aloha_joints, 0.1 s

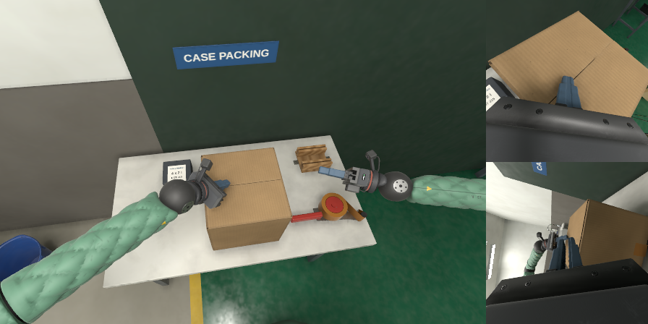R joints 92 68 -104 133 -35 -8 0, 660 -122 345, 52 85 -10, 34 -31 -89, 8. L joints 113 63 -119 124 -84 29 -4, 707 181 294, 38 -65 -66, -86 -50 0, 0. Torso joints 626. Camera 344 235 1014, 51 -15 -85, -24 -97 3
[1.966, 1.099, -2.079, 2.162, -1.464, 0.499, -0.065, 0.00, 1.604, 1.185, -1.809, 2.319, -0.605, -0.133, 0.008, 0.07, 0.626]

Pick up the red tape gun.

[1.958, 1.098, -2.072, 2.160, -1.465, 0.507, -0.067, 0.00, 1.736, 1.178, -1.974, 2.357, -0.357, -0.254, -0.115, 0.14, 0.626]
